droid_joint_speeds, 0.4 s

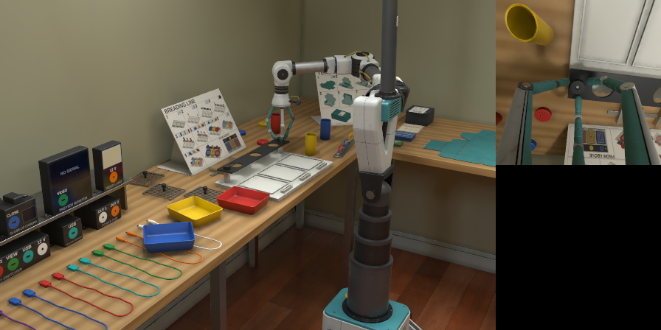R joints 105 55 -104 91 -83 86 150, 553 -269 940, 0 0 -100, 41 91 0, 40, tips 0 -26 199, 23 13 199, -23 13 199. Torso joints 324. Base. Camera -685 2014 1794, 49 -80 -35, -85 -53 0

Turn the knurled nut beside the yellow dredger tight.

[-0.09, 0.01, 0.13, 0.00, -0.05, 0.06, -2.17, 0.77, 0.000, 0.000, 0.000, 0.000, 0.000, 0.000, 0.000, 0.000, 0.000, 0.000, 0.000, 0.000, 0.000]
